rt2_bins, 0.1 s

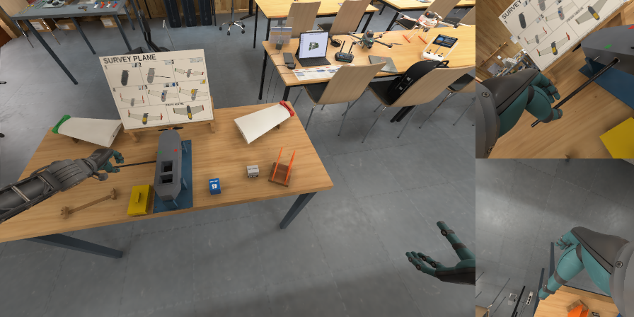R 396 -499 189, 86 0 -50, -50 0 -86, 96, tips 15 -12 123, 21 106 124, 4 106 125, -13 107 122. L 561 555 98, 20 6 -98, -96 -19 -21, 21, tips 15 -29 124, 24 -65 125, 6 -65 125, -10 -40 66. Base. Head 8 55. Camera 231 10 720, 57 8 -82, 14 -99 0

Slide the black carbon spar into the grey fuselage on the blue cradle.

0 128 128 128 128 128 128 0 128 128 128 128 128 128 128 128 128 128 128 128 128 128 128 128 128 128 198 128 128 128 128 128 128 128 128 128 128 128 128 128 128 128 128 128
